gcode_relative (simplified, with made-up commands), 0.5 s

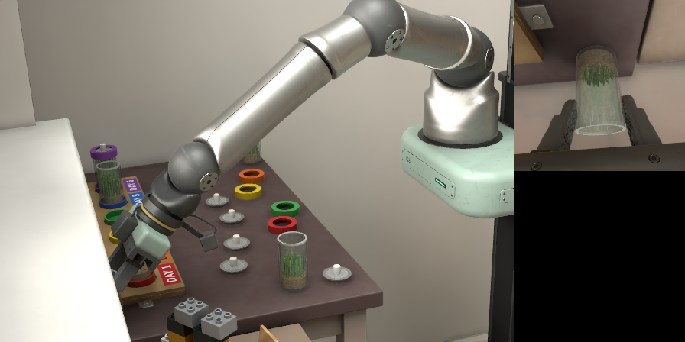R 784 296 68, 67 0 -75, 0 100 0, 47. Camera 842 1422 659, -24 -90 -36, -96 28 -5

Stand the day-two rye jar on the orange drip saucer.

G91 G1 X-15.2 Y-11.6 Z78.1 A0.0 B0.0 C0.0 S43.7
